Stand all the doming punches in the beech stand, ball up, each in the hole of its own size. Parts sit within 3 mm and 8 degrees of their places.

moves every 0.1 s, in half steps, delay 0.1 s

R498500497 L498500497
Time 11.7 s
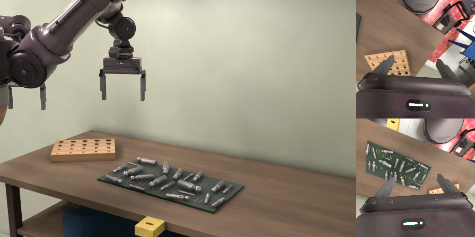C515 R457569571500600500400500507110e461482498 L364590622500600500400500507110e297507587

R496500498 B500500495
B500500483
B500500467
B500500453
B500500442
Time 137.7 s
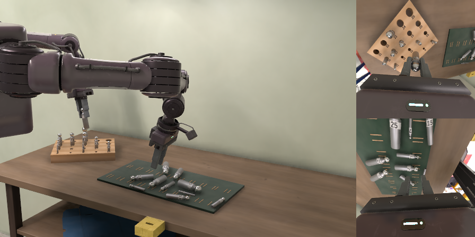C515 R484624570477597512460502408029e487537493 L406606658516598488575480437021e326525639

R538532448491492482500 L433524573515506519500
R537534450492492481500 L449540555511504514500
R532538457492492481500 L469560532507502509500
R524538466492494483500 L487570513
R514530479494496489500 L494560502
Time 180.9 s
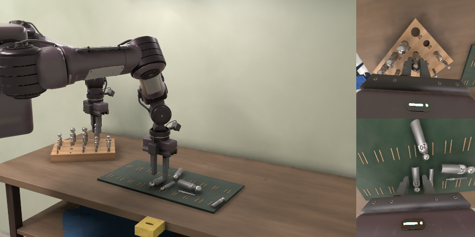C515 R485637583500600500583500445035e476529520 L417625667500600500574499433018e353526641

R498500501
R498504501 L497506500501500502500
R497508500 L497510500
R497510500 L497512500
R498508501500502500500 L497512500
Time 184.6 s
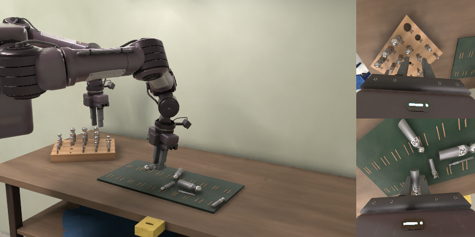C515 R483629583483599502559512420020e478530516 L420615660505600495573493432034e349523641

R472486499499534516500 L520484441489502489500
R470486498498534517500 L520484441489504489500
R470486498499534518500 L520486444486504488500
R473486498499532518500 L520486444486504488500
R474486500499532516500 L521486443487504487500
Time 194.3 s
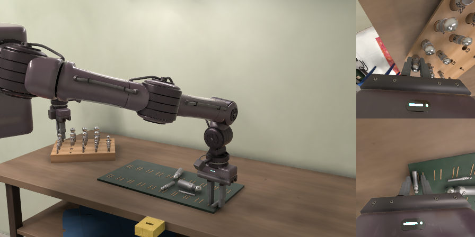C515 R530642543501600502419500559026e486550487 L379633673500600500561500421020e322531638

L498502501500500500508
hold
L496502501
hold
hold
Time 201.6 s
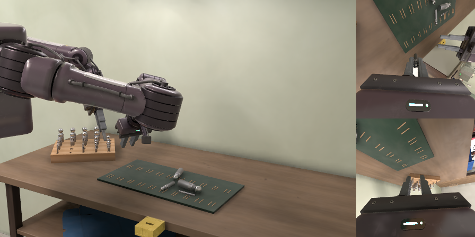C515 R460612586470579554415503448030e487550477 L432605611528582450539443428011e338529641

R582536479474488480500 L416514588533496520500e479478496
R581536477474486480500 L416514588533496520500e484478495
R580536476474486480500 L415514586533496520500
R581536477476486478500 L415514589533496520500
R581534477476488478500e494476551 L420518583530496519500
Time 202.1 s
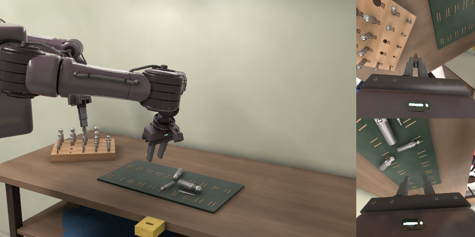C515 R483621580480594529424503436033e487543489 L410609635513597478550475417011e328525639

R581534477476488478500 L429526575528496516500
R575538479477486480500 L448542553520498512500
R562544482478488482500 L471560528511500507500
R543540487483492485500 L489558511
R522530493489494489500 L495542504503500500500
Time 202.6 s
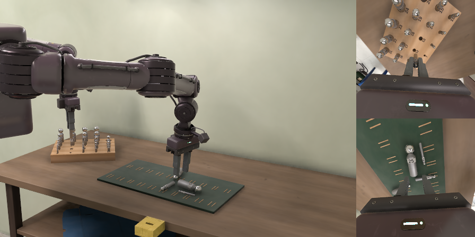C515 R505632574495600506433501426033e483539506 L395618651501600499554499416011e324528639

R506516495 L497520500
L497506500
R497500500
hold
hold
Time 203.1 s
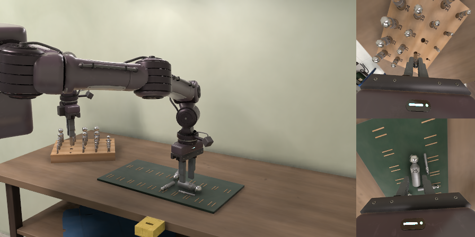C515 R508636573500600501435500424033e481541509 L394624651500600500554500416011e325529639

R496504501 L496506501
R496506501497500500500 L497510500
R497506500 L497512500
R497506500 L497512502e521492504
R496508498 L497512502
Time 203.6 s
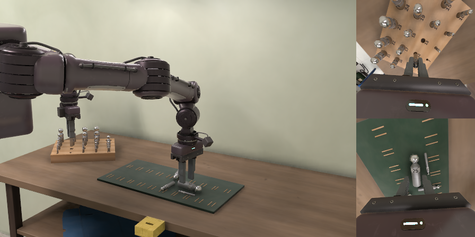C515 R508637573500600499435500424033e481541511 L395625652500600500554500416011e326529639

R497508500 L497512500
R497508500 L496514498
R496506501 L497512500
R496508501 L498512501
R497508500 L497514500
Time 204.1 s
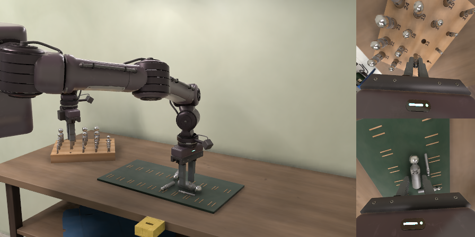C515 R508639573500600499435500424033e480542511 L394628652500600500554500416011e327529639

R497508500 L496514501
R497506500 L496512501
R497506500 L498512501
R497508500 L498512501
R497508500 L497512500
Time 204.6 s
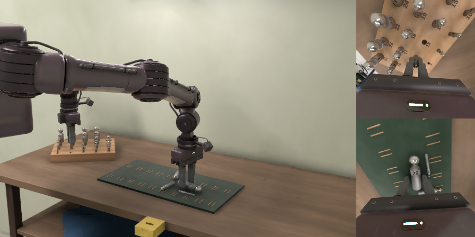C515 R508640573500600499435500424033e480543512 L395631652500600500554500416011e328530640

R497508500 L496512501
L496510501
hold
hold
R497500500500500500467 L498502501500500500510
L498502501498500501508
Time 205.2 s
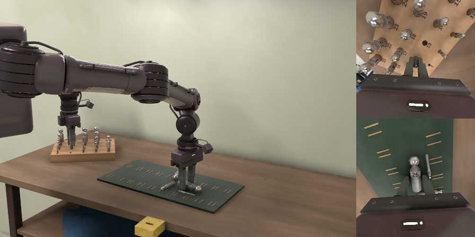C515 R508642573500600499435500424033e479544512 L394634652500600500554500416011e328530640

hold
hold
R496500501
hold
hold
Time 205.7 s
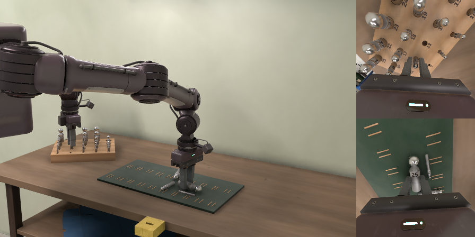C515 R508642573500600499435499424024e479544512 L395634652500600500554500416019e329530640

hold
hold
R496488501 L496496501
R497476500502498499500 L496490501
R499460498502492496500 L497480500
R497450500504484495500 L496472498
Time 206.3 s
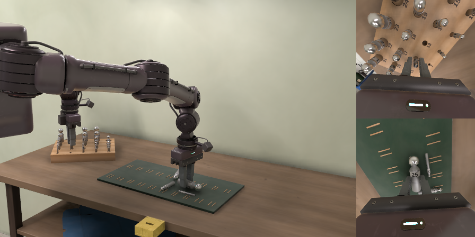C515 R508640573500600500435500424024e480543511 L395632652500600500554500416019e328530640

R497454502507474492500 L497466500
R494466505509468488500 L498464501
R485476507509466488500 L499466498499500498500
R477480510509464488500 L502470496
R471486512509464488500 L507476489495500496500
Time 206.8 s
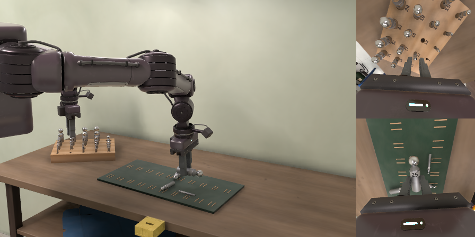C515 R507629574508599507456510411024e485536503 L395623651500600499554499416019e325528639

R470488513511464489500 L515480483492500496519
R467490513511464489500e511488469 L521484478491502495500
R467490513509466488500e508488474 L526486475489502493500
R467490513509466488500e506490475 L523488474489502493500
R467490513509464488500 L522488476489502493500
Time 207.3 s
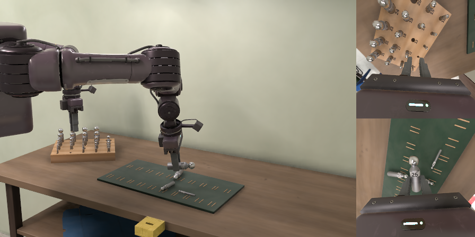C515 R499626577514597520491521403024e487532496 L400617646505600492553491416022e326527639

R467488513510464487500 L523486474489500493500
R465488514511466489500 L525486473488500494500e526488505
R466490511510466490500 L523488474488502494500
R467490513509464488500 L524486476489502493500
R464490513509464488500 L524486476488502491500
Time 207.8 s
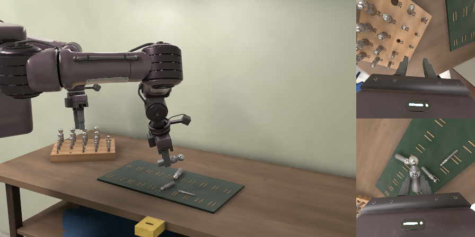C515 R491624581515593534526529408024e488530491 L407613639510598482551479417038e329526639

R464488513510466487500 L523486474489502493500
R464488513510466487500 L522486476489500493500
R464488513510464490500 L523486474489500493500
R464488513510464490500 L523486474489502493500
R464490513510466487500e501490479 L524484476488502494500
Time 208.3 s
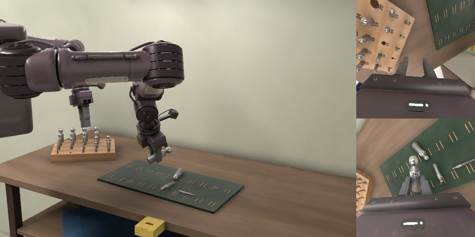C515 R482621584511588547559532426024e488529487 L415608632516595472549468419038e331526640

R464490513510466487500 L524486476488502494500
R464488513509464488500 L523486474489502493500
R464488513509464488500 L523484474489500493500e518492504
R463490511510466490500 L523484474489500493500e518490504
R463490511511466489500 L522486476489502493500
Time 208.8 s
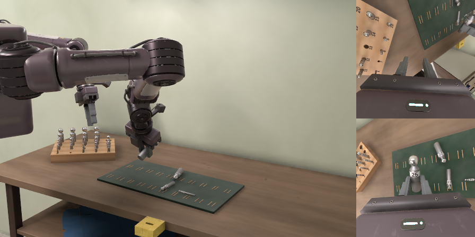C515 R473618588503582557583529453024e488527485 L422604625521590462545456422038e333526640

R462488510510464487500 L522486476488502491500
R462490510509464488500 L524484476488502491500
R463490511509466488500 L523484477489502493500
R463490511510466490500 L523486474489502493500
R463488511511464489500 L523486474488500494500
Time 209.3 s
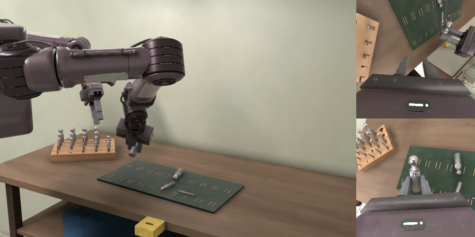C515 R463615590492577563597522486024e488527484 L430599618526584452541446426038e336526641

R462488510510464487500 L523484474488500494500
R462490510509464488500 L523484477489502493500
R462490510510464490500e498490504 L520488477489502493500
R463490508511466489500e498490501 L520492477489500493500
R463490508510466487500 L517500476489500493500
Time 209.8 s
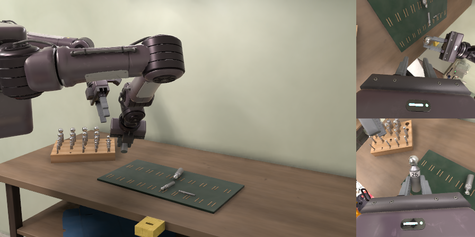C515 R453612593477573565597511522024e488525487 L437595611530577443536436432038e339527641

R465492507507468489500 L513510477491502495500
R475492507507476492500 L508512484494502495500
R484496505505486496500 L503510490495500496500
R491498502502494499500 L499506496
R494498499502498499500 L496502498499500498500
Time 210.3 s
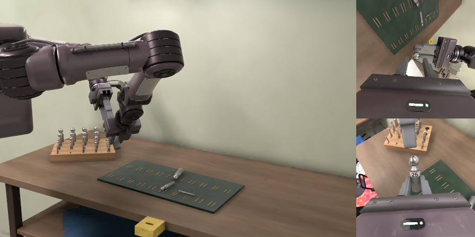C515 R446610595467570563589500546024e487523490 L441596605533571438533429437038e341530641

hold
hold
hold
hold
R497502502
hold
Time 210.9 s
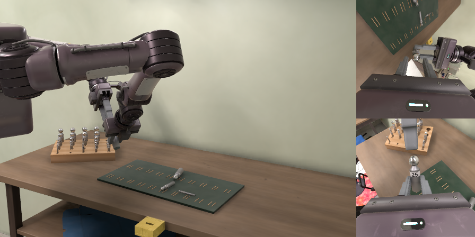C515 R446610595467570563588500547024e487523490 L441597605533570437533429438038e341530641

R498500501
hold
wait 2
L502510493
L508522484
L515536471
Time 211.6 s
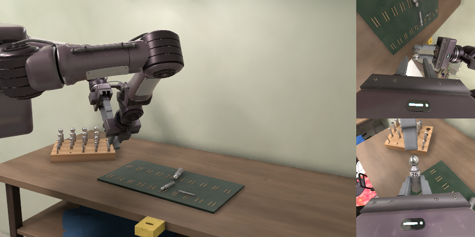C515 R446611595467570563588500547024e487523490 L441597605533570437532429438038e341530641

L519544462
L514538466503500500500
L508528478
L503514490
hold
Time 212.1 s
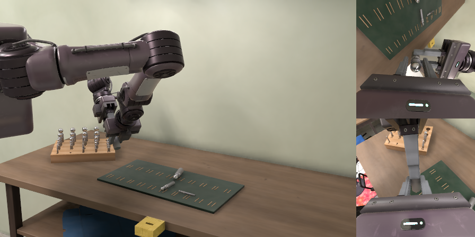C515 R446611595467570563588500547024e487523490 L446607596533571438533430437038e347535642

L496500501
L496502501500500500462
hold
hold
hold
